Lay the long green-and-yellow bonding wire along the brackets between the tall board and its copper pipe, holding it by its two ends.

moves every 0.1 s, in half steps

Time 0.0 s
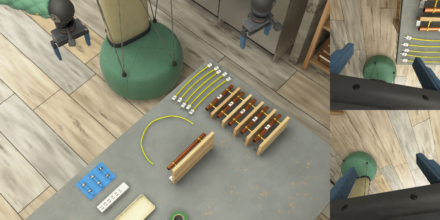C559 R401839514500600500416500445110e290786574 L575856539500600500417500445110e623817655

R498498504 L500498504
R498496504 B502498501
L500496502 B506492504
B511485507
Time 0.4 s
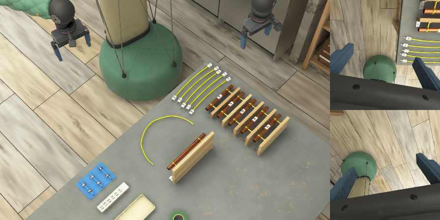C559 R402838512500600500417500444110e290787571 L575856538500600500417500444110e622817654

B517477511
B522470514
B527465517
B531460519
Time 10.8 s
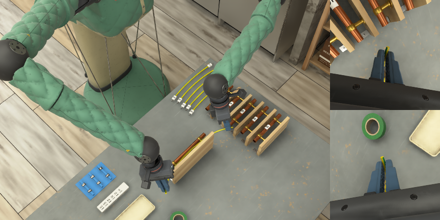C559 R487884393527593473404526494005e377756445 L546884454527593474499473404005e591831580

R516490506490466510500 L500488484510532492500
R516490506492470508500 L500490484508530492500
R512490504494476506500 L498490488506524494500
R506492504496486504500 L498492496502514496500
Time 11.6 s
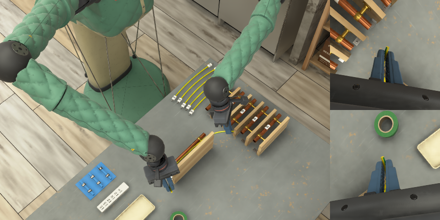C559 R491882393526593474406518469005e378757445 L546882450527593474474481405005e590826577

hold
R500496504
hold
hold
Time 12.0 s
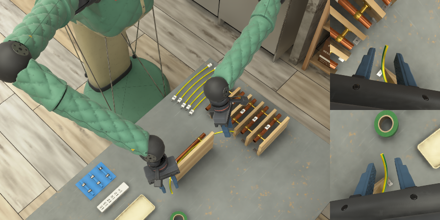C559 R491882394526593474407518469036e379757445 L546882450527593474474481405036e590826577

hold
R498492504 L500494504
R494476508e504502498 L494478508
R488458514e492494504 L488458514
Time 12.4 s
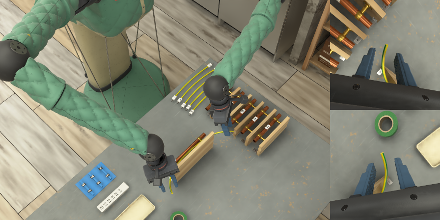C559 R490881394527593474407518469036e377756445 L546881450527593474474481405036e590825577

R478436517e474488509 L485436524
R468424517e460488513 L487424532
R460422505e450496511 L497422542
R452432493e446506509 L509434550
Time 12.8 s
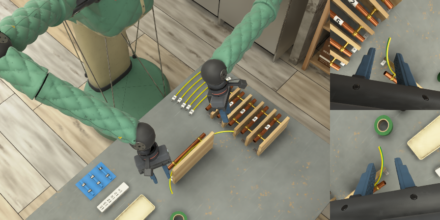C559 R483865396527593473407518469036e366751450 L544865458527593474474481405036e593818581

R456450481e458512503 L521450547
R463468479e474516499 L521470539
R480484487e494514494 L517486524
Re510510492
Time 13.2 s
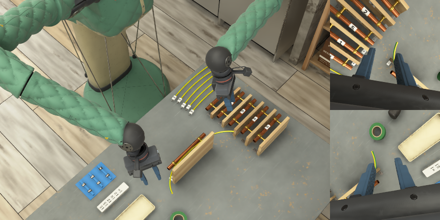C559 R476859392527593474407518469036e356752452 L547859465527593474474481405036e597815588

R500496504500500500500
hold
R498496504
hold
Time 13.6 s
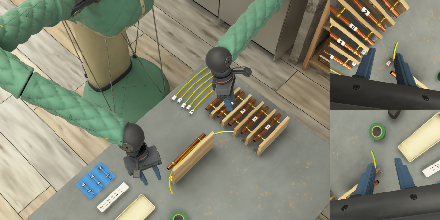C559 R476859392527593474407518469036e356752452 L547859464527593474474481405036e597815588

L498496506
R498496504
L500496504
hold
R500494504
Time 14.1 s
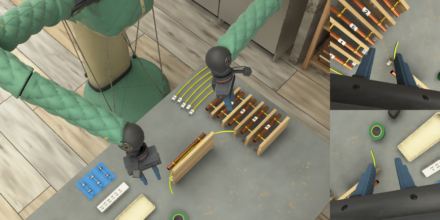C559 R476859392527593474407518469036e355752452 L547859465527593474474481405036e597815588

hold
hold
hold
hold
